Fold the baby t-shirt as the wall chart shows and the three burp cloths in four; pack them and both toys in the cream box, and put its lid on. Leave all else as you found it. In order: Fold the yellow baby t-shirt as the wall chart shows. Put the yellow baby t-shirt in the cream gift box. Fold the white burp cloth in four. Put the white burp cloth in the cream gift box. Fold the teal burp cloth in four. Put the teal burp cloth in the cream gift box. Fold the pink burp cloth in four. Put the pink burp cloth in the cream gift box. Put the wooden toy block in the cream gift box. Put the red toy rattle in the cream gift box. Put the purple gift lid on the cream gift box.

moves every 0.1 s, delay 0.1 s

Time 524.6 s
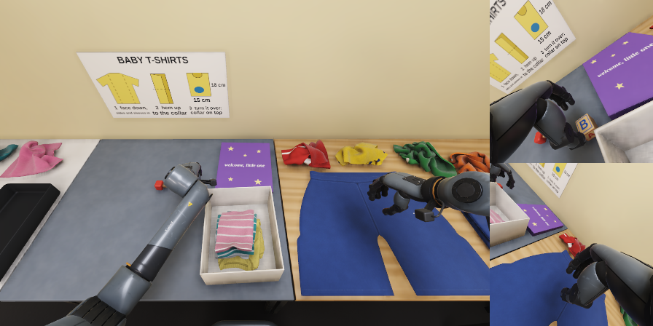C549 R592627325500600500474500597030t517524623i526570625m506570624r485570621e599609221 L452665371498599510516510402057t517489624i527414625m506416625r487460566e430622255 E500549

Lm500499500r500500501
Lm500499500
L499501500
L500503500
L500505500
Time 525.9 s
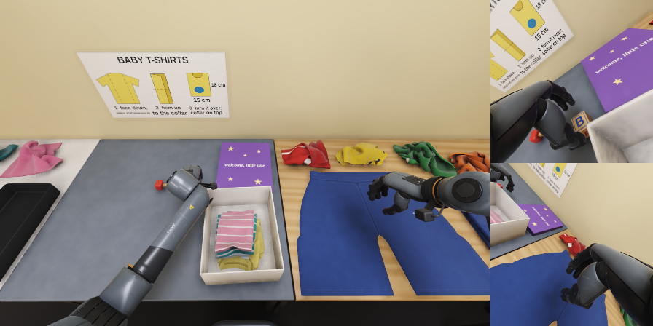C549 R592627325500600500474500597030t517524623i526570625m506570624r485570621e599609221 L452670371498599510516510402059t517491624i527416625m506416625r487460567e431622255 E500549

L500505501
L500505500
L500506500
L500506500
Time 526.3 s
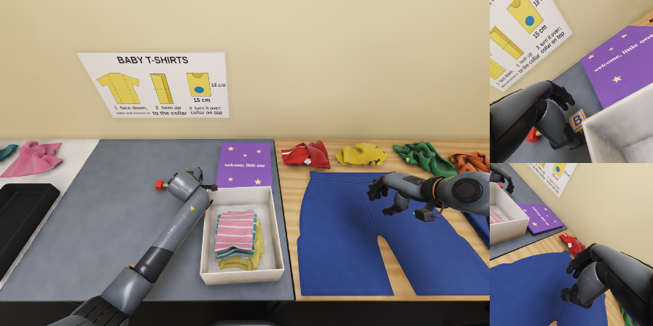C549 R592627325500600500474500597030t517524623i526570625m506570624r485570621e599609221 L452672371498599510516511402058t517490624i527416625m506416625r487460567e431622255 E500549

L500505500
L500505500
L500506500
L500506501
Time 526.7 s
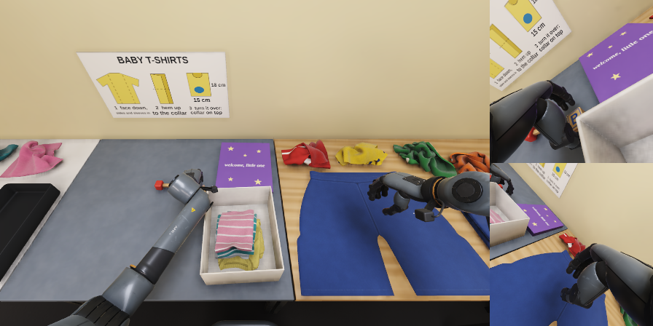C549 R592627325500600500474500597030t517524623i526570625m506570624r485570621e599609221 L452675371498599510516510402058t517490624i527416625m506416625r487460567e431622256 E500549

L500506501t500499500r500500499
L500505500m500501500
L500505500
L500506500
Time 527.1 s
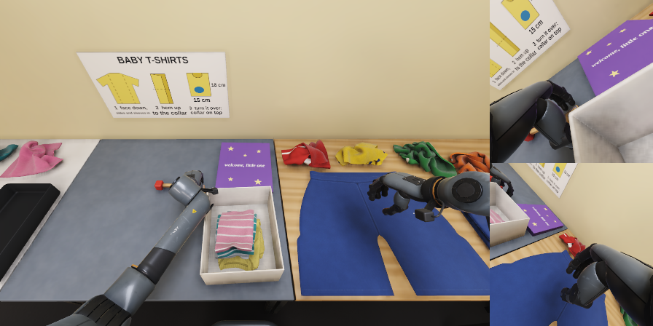C549 R592627325500600500474500597030t517524623i526570625m506570624r485570621e599609221 L452677371498599510516511402057t517490624i527416625m506416625r487460566e432622256 E500549

L500506500
L500505500
hold
L500501500
